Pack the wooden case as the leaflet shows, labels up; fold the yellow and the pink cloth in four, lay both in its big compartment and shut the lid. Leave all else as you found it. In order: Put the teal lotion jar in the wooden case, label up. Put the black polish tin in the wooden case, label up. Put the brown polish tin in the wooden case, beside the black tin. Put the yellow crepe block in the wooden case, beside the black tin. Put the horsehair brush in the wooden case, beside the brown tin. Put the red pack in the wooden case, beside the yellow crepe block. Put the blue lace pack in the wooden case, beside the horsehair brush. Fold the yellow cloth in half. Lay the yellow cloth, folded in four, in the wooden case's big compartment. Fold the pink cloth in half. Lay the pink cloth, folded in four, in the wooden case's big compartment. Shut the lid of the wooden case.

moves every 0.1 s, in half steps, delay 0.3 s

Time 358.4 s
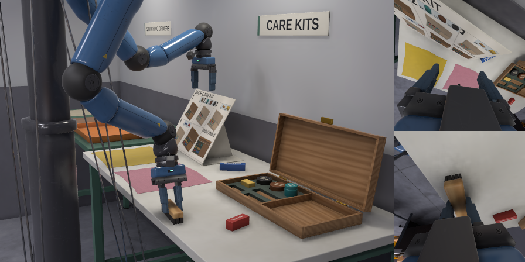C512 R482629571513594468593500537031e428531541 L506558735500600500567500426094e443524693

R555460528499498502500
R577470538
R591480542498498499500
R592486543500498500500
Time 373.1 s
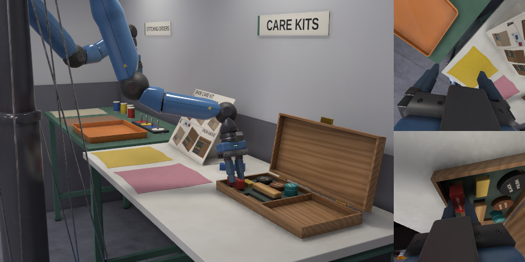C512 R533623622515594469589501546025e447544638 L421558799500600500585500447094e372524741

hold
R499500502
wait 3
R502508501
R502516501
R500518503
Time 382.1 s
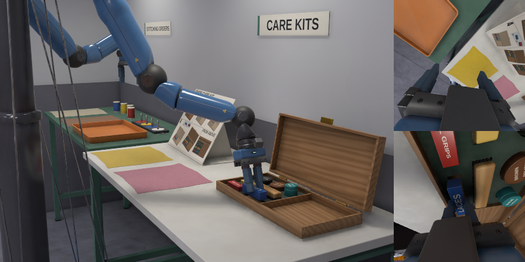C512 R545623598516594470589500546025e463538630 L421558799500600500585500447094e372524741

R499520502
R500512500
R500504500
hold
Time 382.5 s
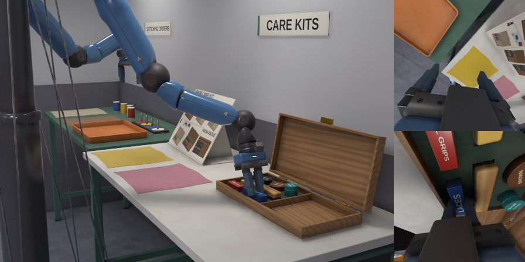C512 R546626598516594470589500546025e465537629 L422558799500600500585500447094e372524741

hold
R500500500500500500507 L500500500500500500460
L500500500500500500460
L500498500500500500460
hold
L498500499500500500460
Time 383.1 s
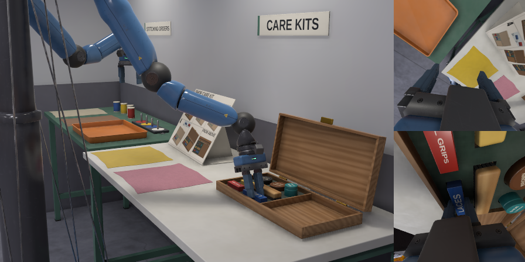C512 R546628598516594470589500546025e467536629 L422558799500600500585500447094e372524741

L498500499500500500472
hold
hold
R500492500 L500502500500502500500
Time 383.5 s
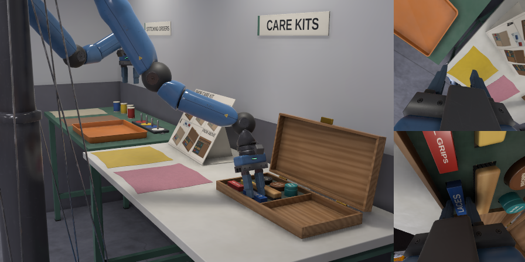C512 R546628598516594470589500546032e467536629 L422558799500600500585500447050e372524741

R500480500 L500506497500506500500
R491468511 L498512493500514500500
R475458529504500501500 L498520487500522500500
R454462550507500504500 L497526485500530500500
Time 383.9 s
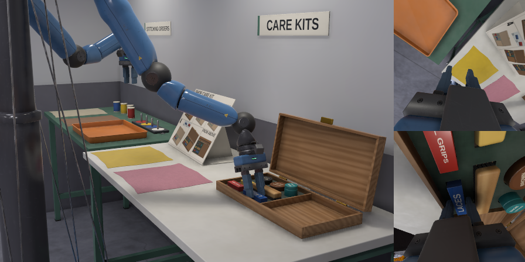C512 R546627598516594470589500546032e466536629 L422558799500600500584500446036e372524741

R440472567509500505500 L496530483500534500500
R432484579508502507500 L496532480500534500500
R431490583508502507500 L497532482500536500500
R430494582509500505500 L497532482500536500500
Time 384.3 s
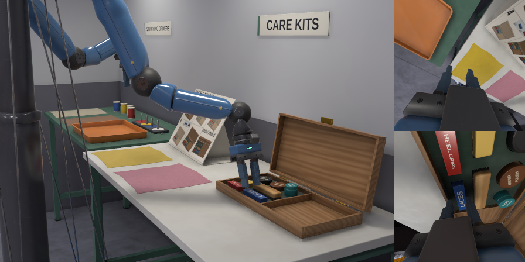C512 R541619604515595473589500546032e456541632 L421563797500600500574500433036e371526739

R430496582509500505500 L499532480500536500500
R430498582509502505500 L497532479500536500500
R428498583509502505500 L496532480500536500500
R428498583507500504500 L497532482500534500500
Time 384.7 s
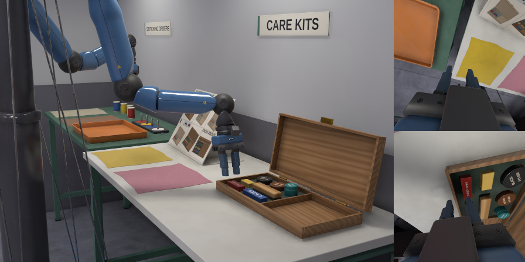C512 R526616622511597478589500546032e440546637 L421570793500600500554500416036e368530735

R430500582507500504500 L499532480500534500500
R430500582507502504500 L497532479500536500500
R430500582507502504500 L497532482500536500500
R430502582 L497530482500536500500
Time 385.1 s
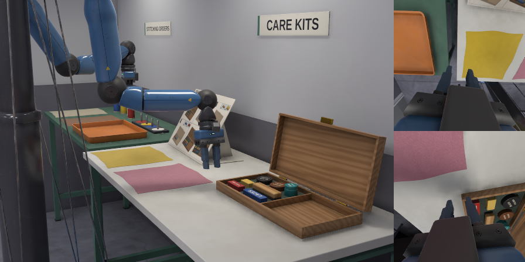C512 R510615640508598484589500545032e427547638 L420577788500600500529500404036e366533731

R430502582506500502500 L497532482500536500500
R428502581506500502500 L499532480500536500500
R431502580506500502500 L499532480500534500500
R430502582505500504500 L496532480500534500500
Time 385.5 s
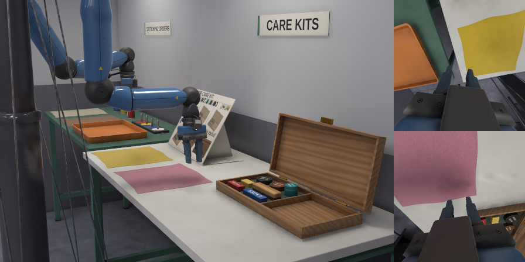C512 R495615658506599487590500544032e418547635 L420585784500600500501500400036e364535728

R430502582505502504500 L497532482500536500500
R430502582506502502500 L497532482500536500500
R430500582506500502500 L497532482501536498500
R430500582506500502500 L497534479500536500500
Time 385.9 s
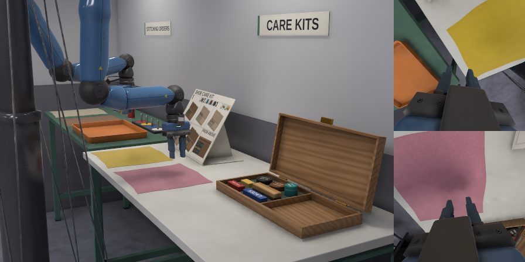C512 R479615675505599491590500545032e415547631 L419592780500600500474500403036e362537724

R430500582506502505500 L499532480500534500500
R428500583506502505500 L497532482500534500500
R431500583506500502500 L497534482500536500500
R431504583506500502500 L497536482500536500500
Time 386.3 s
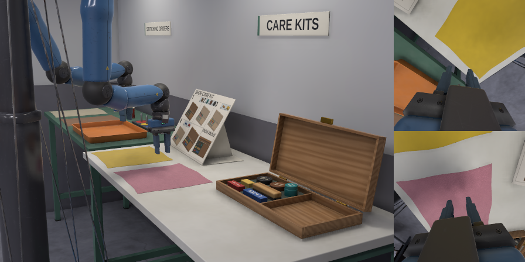C512 R464616693504600494590499544032e419547630 L418599776500600500448500414036e360539721

R432508579505502504500 L497536482500536500500
R443512567505502504500 L497536482498536499500
R461518548 L497540482498534499500
R477516527 L499540483500528500500
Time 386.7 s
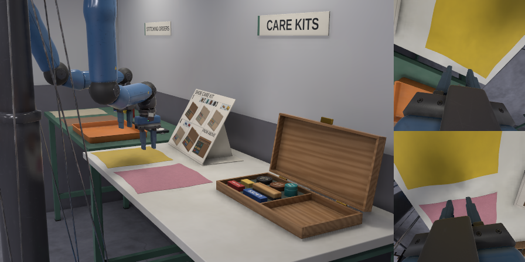C512 R449616711502600498590499544032e423547637 L418607772500600500427500431036e359540719

R490508512 L499538486500520500500
R497504503 L499526492501512498500
L500512497
L500504500
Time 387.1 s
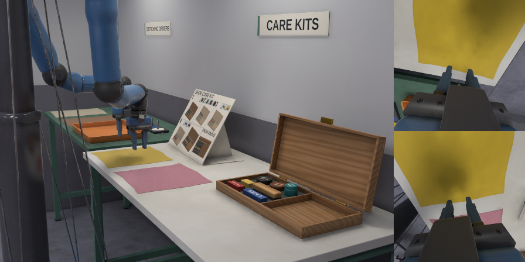C512 R439619722500600499590500543032e425547645 L417616768500600500412500452036e358541717

L500500500500500500500
hold
hold
R499508502503500500504 L499508504
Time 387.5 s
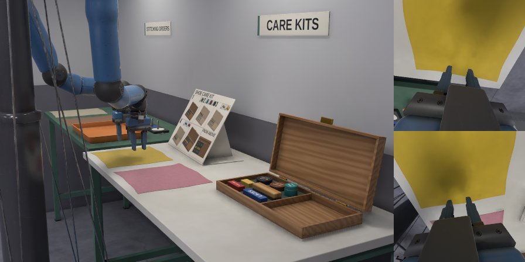C512 R439620722500600499590500543032e425547645 L417620767500600500410501457036e358541717

R496518505 L496518507
R496528507 L497528510499502502500
R498534509 L497536510
R499536504 L499534507
R500532500 L499530502
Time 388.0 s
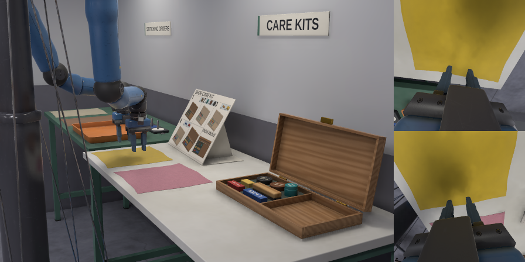C512 R439622722500600501590500543032e425547645 L417622768500600500410501457036e359540718

R498524499 L500524500
R498520499 L498522499
R500518500 L498518499
R500514500 L500514500
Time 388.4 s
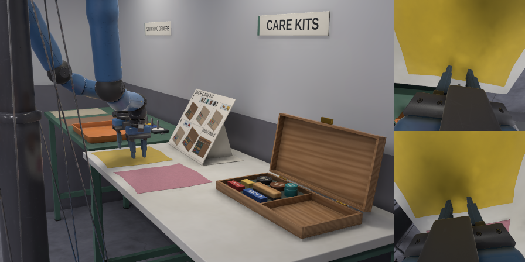C512 R438629724500600500590500543036e425547648 L417629769500600499409499458036e362538721

hold
hold
hold
R500504500500502500495 L498506499500500500495
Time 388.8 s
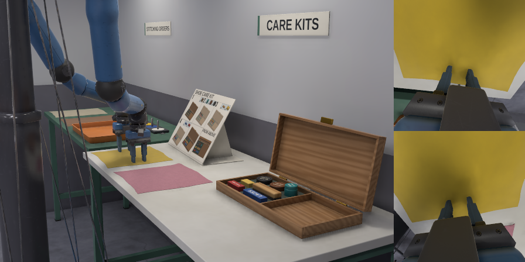C512 R438633724500600501590499543036e425546650 L417633769500600500409500458036e364537723

hold
R500504500500500500500
R501504498500500500495
L498506499499500502495
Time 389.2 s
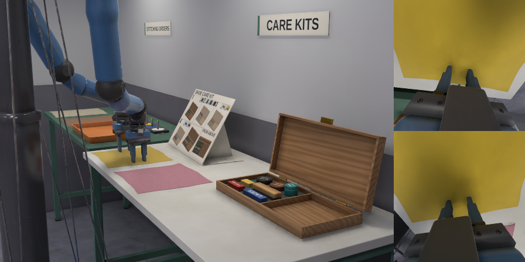C512 R438633724500600501591499542034e425546650 L417633769500600500409500458036e364537723

R501504498500500500495
L498506499500500500495
R500504500500500500495
L496506499499500502495
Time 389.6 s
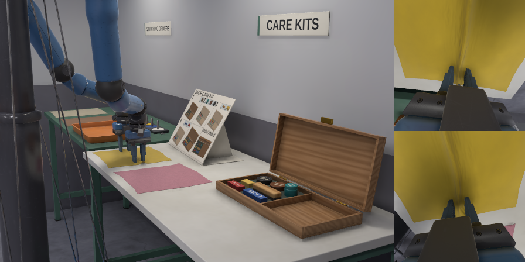C512 R438633724500600501591500542021e425546650 L417633769500600500409500458027e364537723

R501504498500500500495
L498506499500500500495
R500504500500500500497
L498506499499500502496
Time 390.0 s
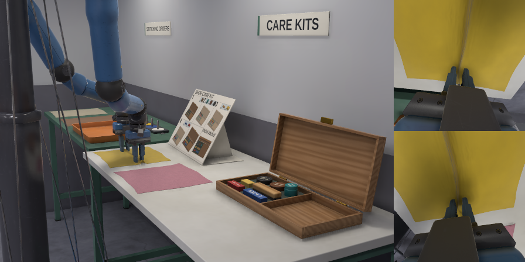C512 R438633724500600501591499542012e425546650 L417633769500600500409500458017e364537723

R501504498500500500497
L498506499500500500497
R501504498500500500497
hold
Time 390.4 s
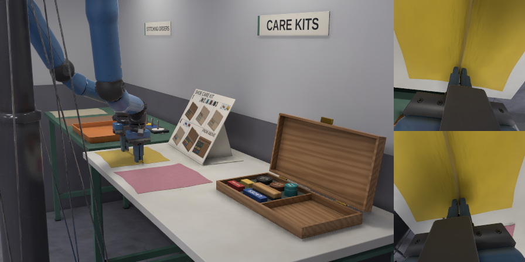C512 R438633724500600501591499542003e425546649 L417633769500600500409500458007e364537723

hold
R500500500498500499505 L497502497499500502497
R500496500 L497496497
R500488500 L497490500
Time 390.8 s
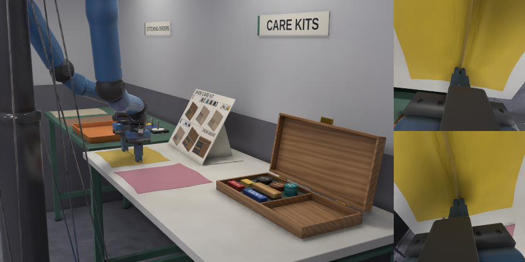C512 R438633724500600501591499542002e425546649 L417633769500600500409500458002e364537723

R500484497 L500484500500500500505
R500476497 L500476500
R500468500 L498468499
R500464500 L498466499
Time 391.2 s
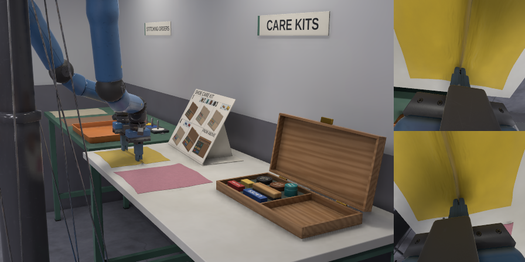C512 R438632724501600501591499542002e425547649 L417632769500600499409500458002e363538722

R500468500 L500468500
R500478500 L500478500
R500488500 L500490500
L500496500
